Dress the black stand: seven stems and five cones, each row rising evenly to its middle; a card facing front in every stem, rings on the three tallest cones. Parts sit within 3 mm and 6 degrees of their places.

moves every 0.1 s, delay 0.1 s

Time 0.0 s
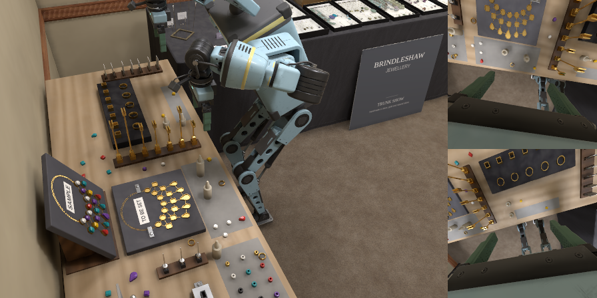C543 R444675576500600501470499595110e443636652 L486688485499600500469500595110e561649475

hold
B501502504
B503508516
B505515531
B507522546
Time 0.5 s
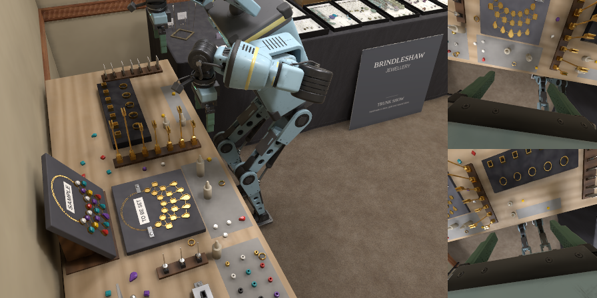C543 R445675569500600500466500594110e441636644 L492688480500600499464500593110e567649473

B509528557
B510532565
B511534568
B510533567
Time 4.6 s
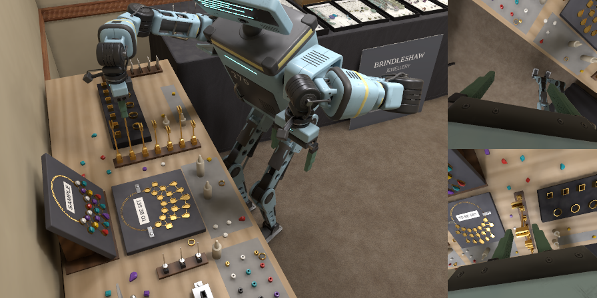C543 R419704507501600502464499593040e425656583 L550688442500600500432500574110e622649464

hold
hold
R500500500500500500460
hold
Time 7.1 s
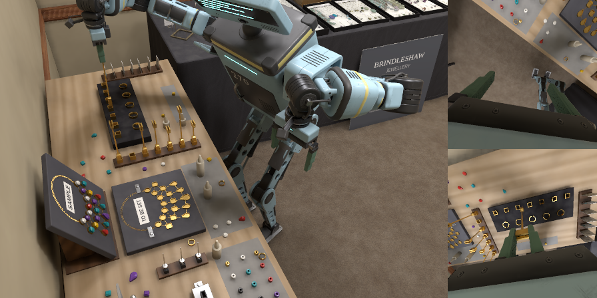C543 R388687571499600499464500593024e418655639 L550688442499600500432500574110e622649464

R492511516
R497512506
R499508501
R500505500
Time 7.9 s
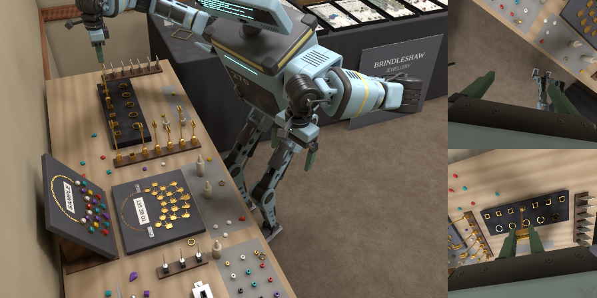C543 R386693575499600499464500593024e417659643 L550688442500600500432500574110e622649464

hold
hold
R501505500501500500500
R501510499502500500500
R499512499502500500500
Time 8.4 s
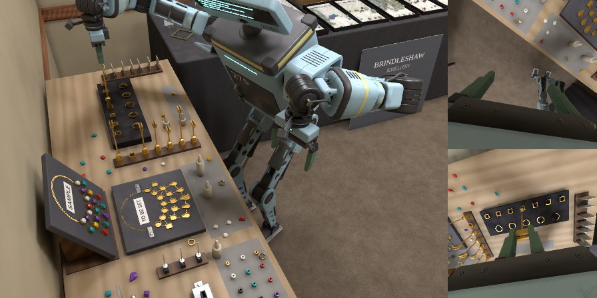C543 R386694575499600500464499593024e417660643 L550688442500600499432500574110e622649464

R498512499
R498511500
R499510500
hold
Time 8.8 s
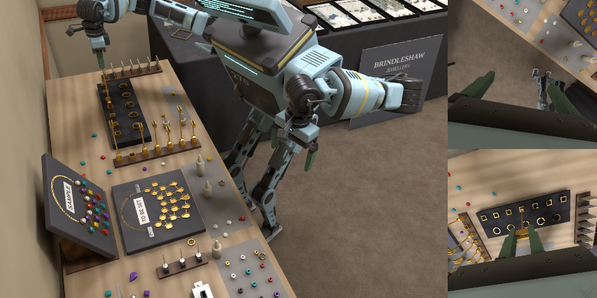C543 R386699575499600501464498593024e417662643 L550688442500600500432500574110e622649464

hold
hold
R500501500500500500516
R501498500
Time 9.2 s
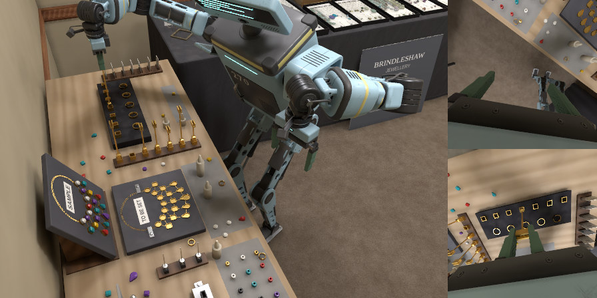C543 R386700575498600501464498593027e417662643 L550688442500600500432500574110e622649464

R502487499e502491498
R505475496
R516475490
R527483482
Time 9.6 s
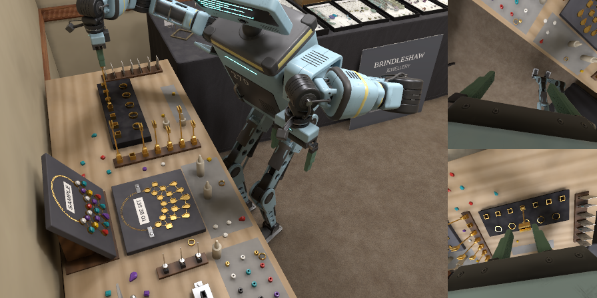C543 R389692573498600501464498593040e417658641 L550688442500600500432500574110e622649464

R537494475
R545503471
R548507469e499492483
R548507469e500489479
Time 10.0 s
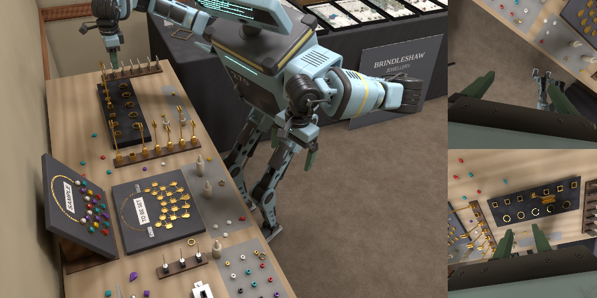C543 R407692561498600501464498593040e417654635 L550688442500600499432500574110e622649464

R547508469500500499500e500490476
R548509469e500492472
R548508468e502490469
R548508469499500499500
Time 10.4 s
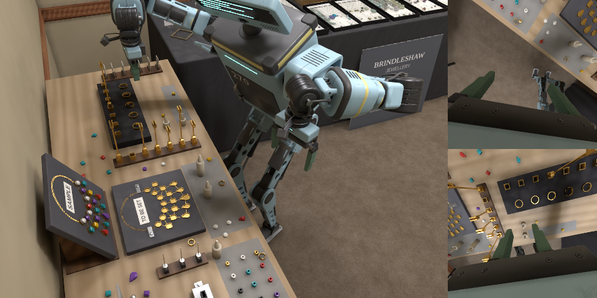C543 R428695548498600501464498593040e418650623 L550688442500600499432500574110e622649464

R547507469
R547507469
R548508469e510491459
R547508470e513491459
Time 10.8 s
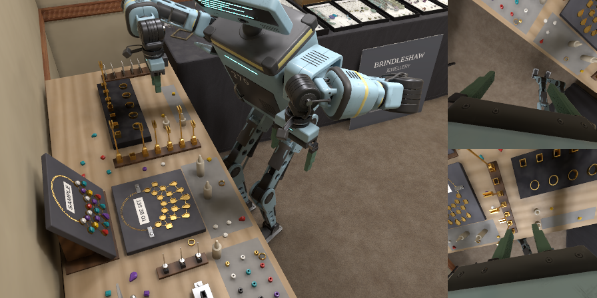C543 R448699534499600501464499593040e421646606 L550688442500600499432500574110e622649464

R541508473e514493462
R534509477e512497468
R521513486e507502479
R509516494e501506490
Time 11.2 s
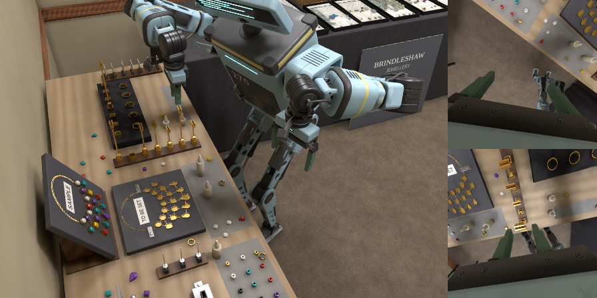C543 R463703525499600501464499593040e426645592 L550688442500600499432500574110e622649464

R502514499500500499500e499506496
R500508500
R500504500
hold
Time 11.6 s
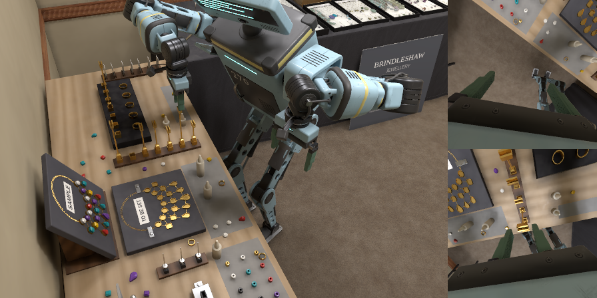C543 R464707524499600501464499593040e425647591 L550688442500600500432500574110e622649464

hold
hold
hold
R499507500500500499500
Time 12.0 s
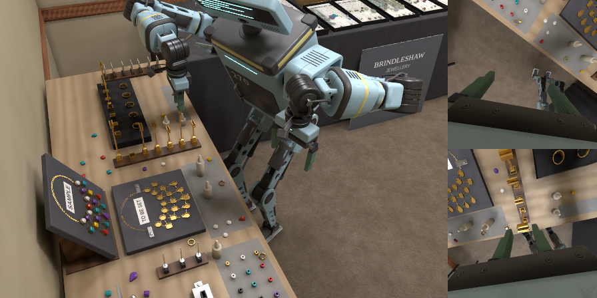C543 R464707524499600501464499593040e425647591 L550688442500600499432500574110e622649464

R499514501
R499516501501500499500
R500512500
R500507500
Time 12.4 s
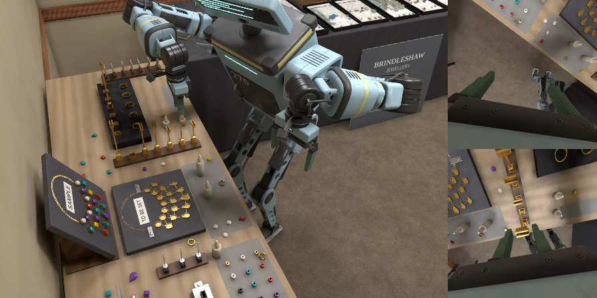C543 R463713525501600501464499593040e424650590 L550688442500600500432500574110e622649464

hold
R500500500
R500500500500500500460
hold
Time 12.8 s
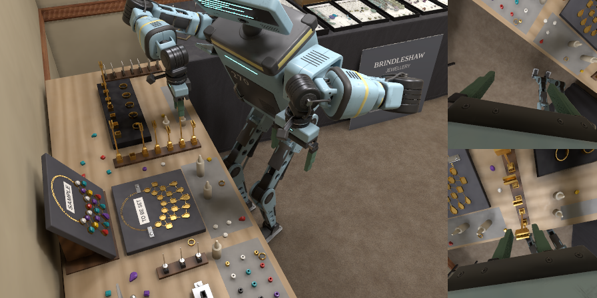C543 R463714525501600501464499593040e424650590 L550688442500600499432500574110e622649464

hold
hold
hold
hold
R499486500
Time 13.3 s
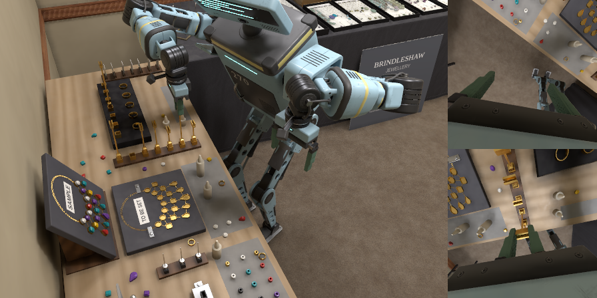C543 R463714525501600501464499593024e424650590 L550688442500600500432500574110e622649464

R497474503
R488472511e498488519
R477478520e493492530
R466484529499500500500e488499541
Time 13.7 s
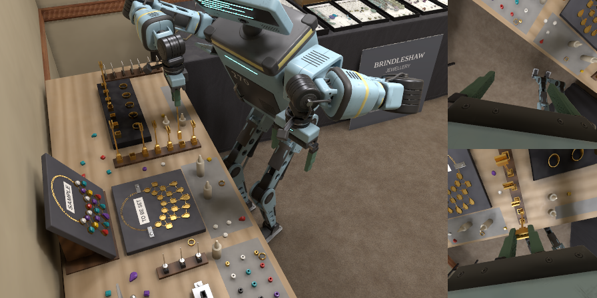C543 R458703529501600501464499593024e423646598 L550688442500600500432500574110e622649464

R459489535e486506547
R457492537e488508549
R457493537500500501500e492508547
R457492537e495509545
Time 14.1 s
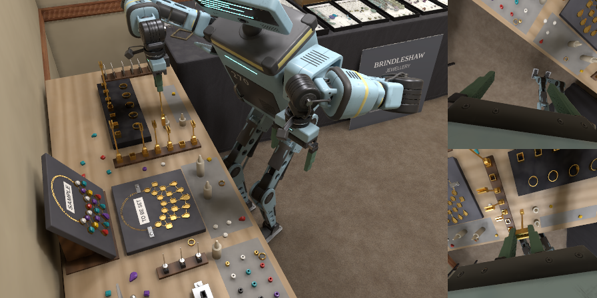C543 R440699545501600500464500593024e418649618 L550688442499600500432500574110e622649464

R457492537e497512542
R457492536e499513540
R457492536500500501500e502510537
R457492536e504509536
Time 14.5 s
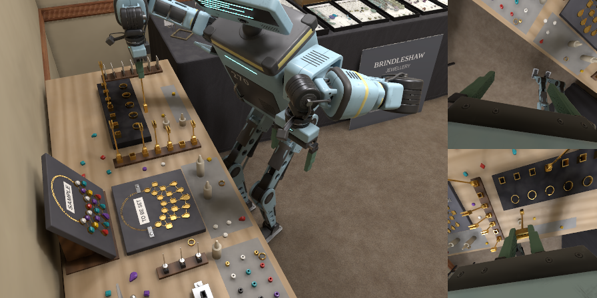C543 R421696560500600500464500593024e417654636 L550688442500600500432500574110e622649464

R457492537
R456492536500500501500
R456492535
R455493533500500501500
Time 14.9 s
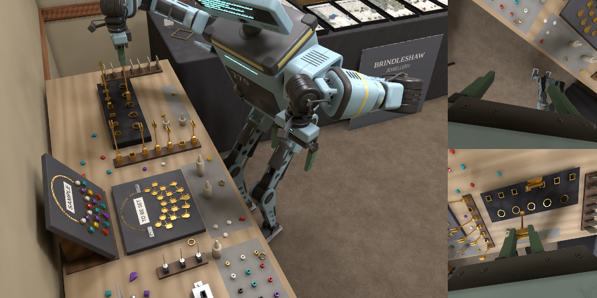C543 R405693574499600499464500593024e419658646 L550688442500600500432500574110e622649464

R454494531e504504513
R459500526500500501500
R466508520
R476519513
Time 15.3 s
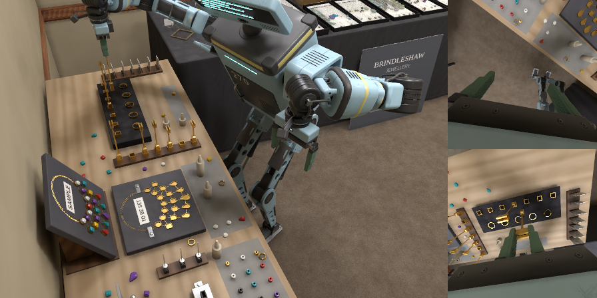C543 R385693588499600499464500593024e420662653 L550688442500600500432500574110e622649464

R485525507
R493521503
R498512500
R500506499
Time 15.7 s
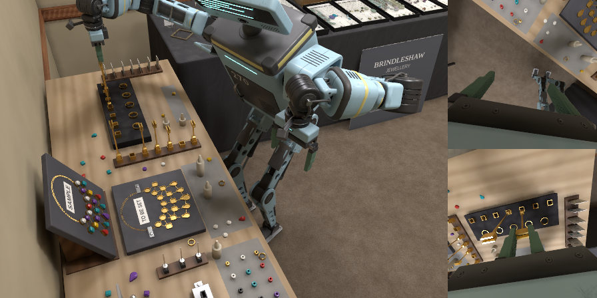C543 R381701590499600499464500593024e420665654 L550688442500600499432500574110e622649464

R501505500
R500504500
R500502500
hold
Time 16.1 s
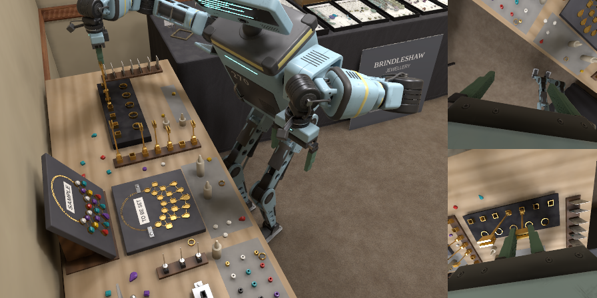C543 R381703590498600499464500593024e420666655 L550688442500600499432500574110e622649464

hold
R498499497501501499500
R495498495502501498500
R496499496502500499500
R498500498501500500500
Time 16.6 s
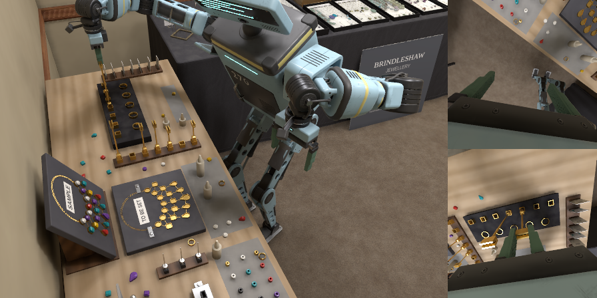C543 R380702588500600501465499594024e419665652 L550688442500600499432500574110e622649464

hold
R500500500
hold
hold
R502493502
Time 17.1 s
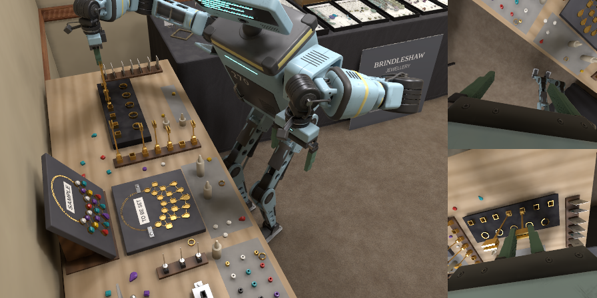C543 R379703588500600502465498594024e419665651 L550688442500600500432500574110e622649464

R504488503499499501500
R505492503498499502500
R504500503
R501504502
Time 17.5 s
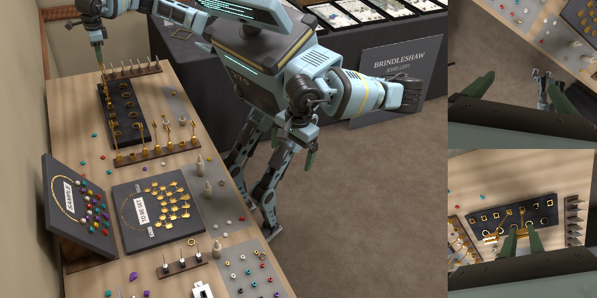C543 R381700589498600500464499593024e420665654 L550688442500600500432500574110e622649464

R500505500
R500505500
R500504500
R500503500
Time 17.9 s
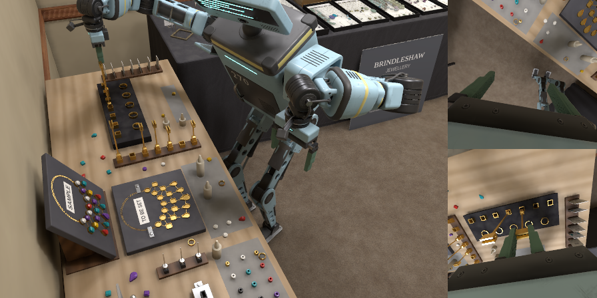C543 R381702590498600500464499593024e420666654 L550688442500600500432500574110e622649464

R500502500
R500501500
hold
hold
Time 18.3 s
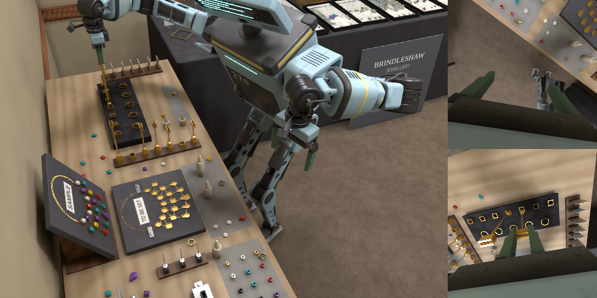C543 R381702590498600500464499593024e420666654 L550688442500600500432500574110e622649464

R499503499
R498507497501501499500e500497498
R498511497
R497512498501500500500
R498512500
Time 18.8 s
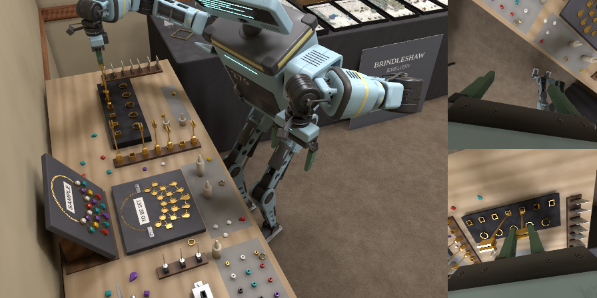C543 R380705589499600501465499594024e419666653 L550688442500600499432500574110e622649464

R499510500
R500506500
hold
hold
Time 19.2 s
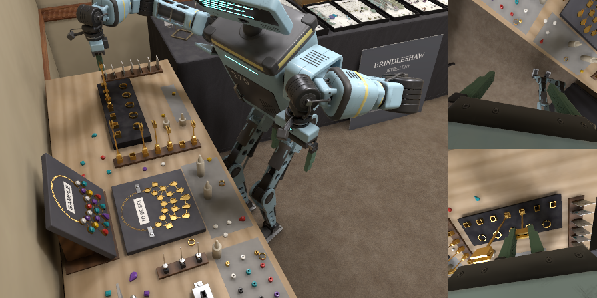C543 R380709589499600501465498594024e419667654 L550688442500600499432500574110e622649464

hold
R500501500500500500516
hold
hold
hold
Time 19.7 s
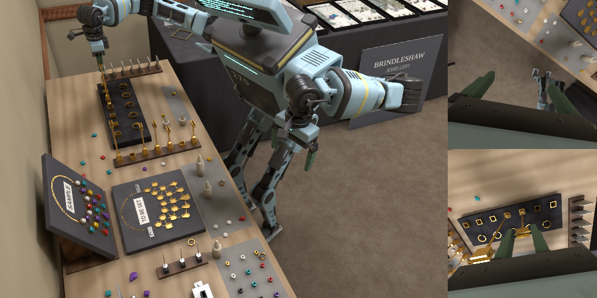C543 R380710589499600502465498594040e419667654 L550688442500600500432500574110e622649464

R500492500
R500479500
R500465499
R501457497
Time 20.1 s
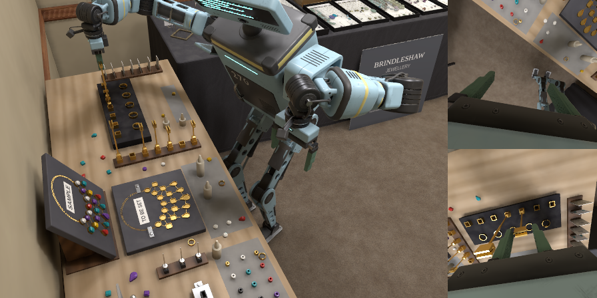C543 R380704589499600501465498594040e419665652 L550688442500600500432500574110e622649464

R504461488
R509474475e497482478
R512487461e496484472
R515496452e495488467
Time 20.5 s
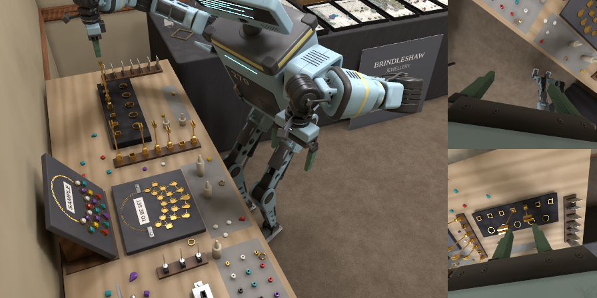C543 R382689581499600501465498594040e418657643 L550688442500600499432500574110e622649464

R517501447499500500500e495490463
R517503446
R517505447
R517506447
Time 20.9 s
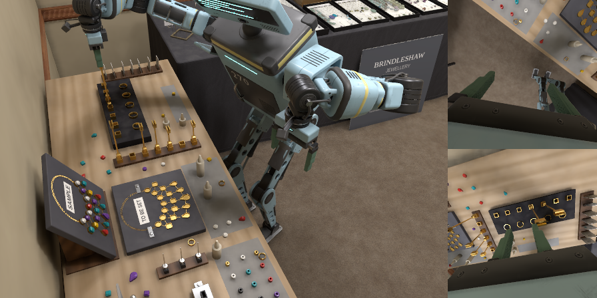C543 R390690559499600501465499594040e416654626 L550688442500600499432500574110e622649464

R517507446499500499500
R517507446e505496454
R516508447e508497454
R516508447e511499452
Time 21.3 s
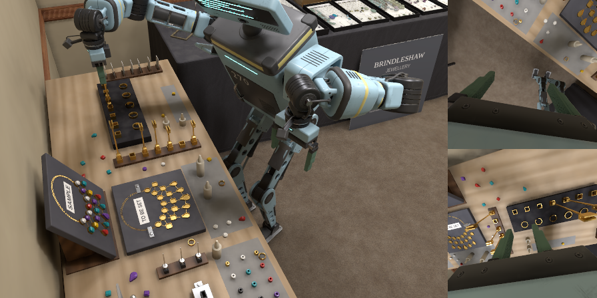C543 R397693535500600501465499594040e418652606 L550688442500600499432500574110e622649464

R517509446
R517508447
R515511453
R512516461
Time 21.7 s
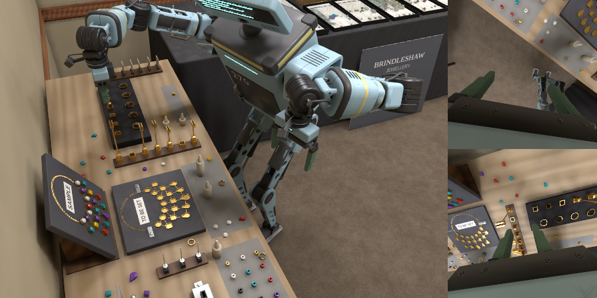C543 R404697512500600501465499594040e425654584 L550688442500600499432500574110e622649464

R508520474499500500500
R503521488
R500517498
R499512501
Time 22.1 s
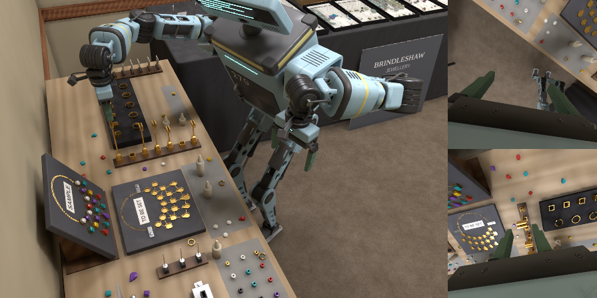C543 R407705503500600500465500594040e427659577 L550688442500600500432500574110e622649464

R500505500
R500502500
hold
hold
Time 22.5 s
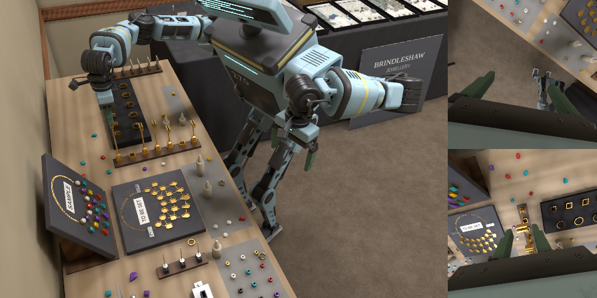C543 R407707503500600500465500594040e427660578 L550688442500600500432500574110e622649464

hold
R501507499501499499500
R501515498502499499500
R501517499
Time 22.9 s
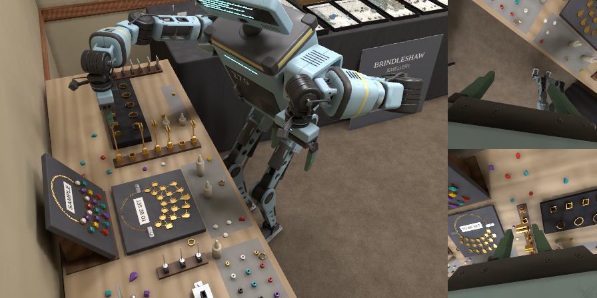C543 R408709503501600501464500593040e427661577 L550688442500600499432500574110e622649464

R500514500
hold
R500502500
hold
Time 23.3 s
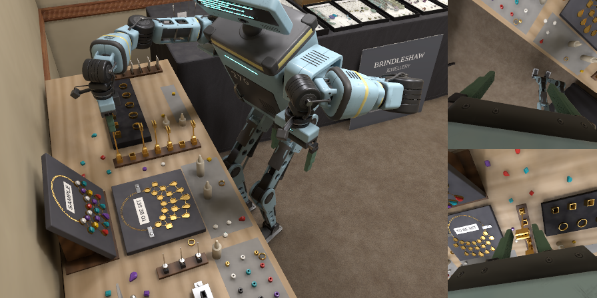C543 R408714503501600501464499593040e427663577 L550688442500600500432500574110e622649464

R500500500500500500460
hold
hold
hold
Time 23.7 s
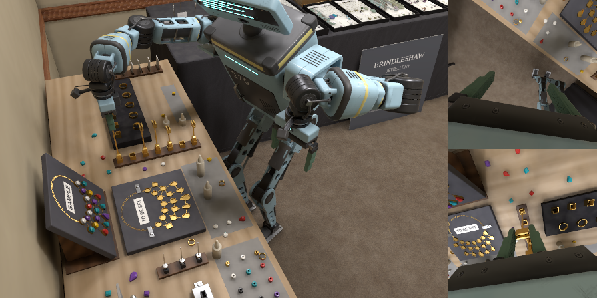C543 R408714503501600501464499593024e427663577 L550688442500600500432500574110e622649464

hold
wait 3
R500487501
R499474504
R496471516
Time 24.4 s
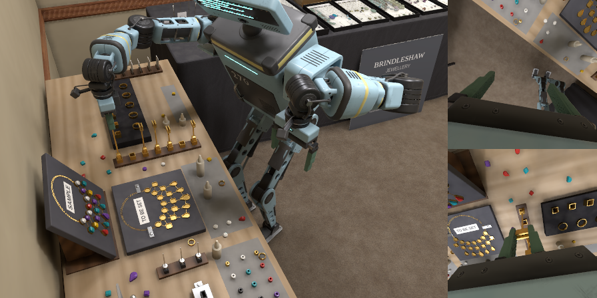C543 R408710503501600501464499593024e427661577 L550688442500600500432500574110e622649464

R493477530
R488484543e483486545
R486490552499500501500
R485493555
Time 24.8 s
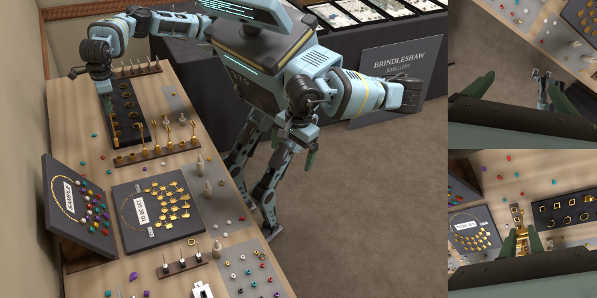C543 R404702515500600501464499593024e422656589 L550688442500600500432500574110e622649464

R485493555
R485493555500500500500
R485494555
R485494554500501501500
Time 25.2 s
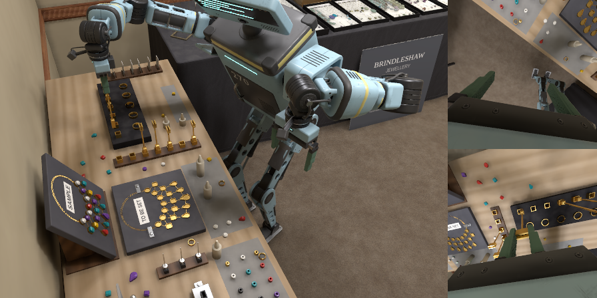C543 R397699541499600500464500593024e415656619 L550688442499600500432500574110e622649464

R487495549e501503545
R490502536e502504533
R494509522e501506521
R497511511
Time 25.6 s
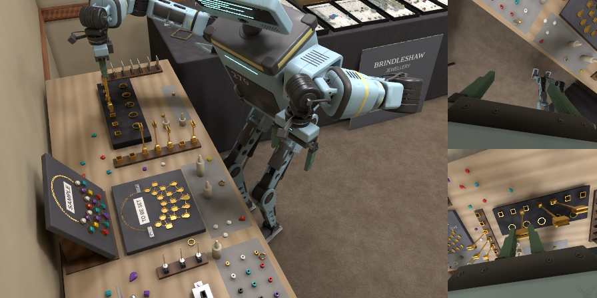C543 R392698560498600499465500594024e416658633 L550688442499600500432500574110e622649464

R499509503
R500507500
R500505499
R500503499
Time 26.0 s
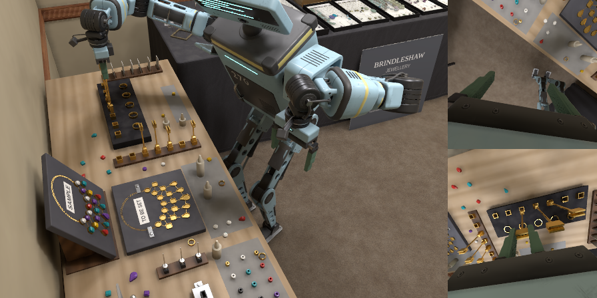C543 R391702562498600500465500594024e415660634 L550688442500600500432500574110e622649464

R500502500
R500501500
hold
hold
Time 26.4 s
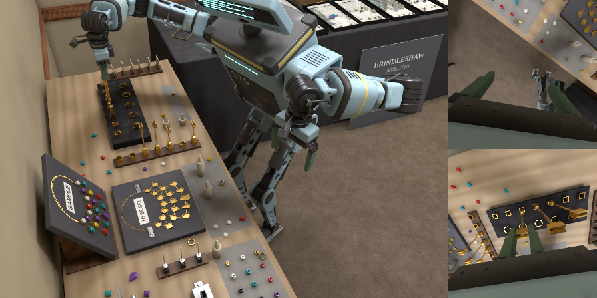C543 R391703562498600500465500594024e415660635 L550688442500600500432500574110e622649464

R498502498501499499500
R497506497502499498500
R497510498501500498500
R497512499500500499500
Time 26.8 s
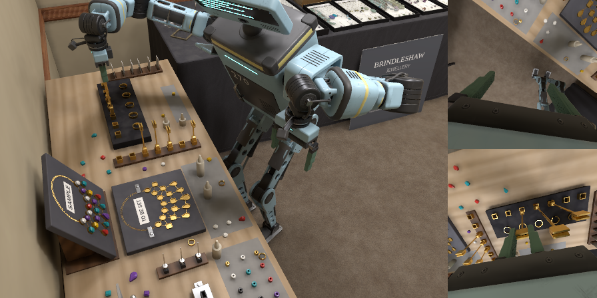C543 R391706561501600501464499593024e415661633 L550688442500600500432500574110e622649464

R498512500
R499511500
R500507500
hold
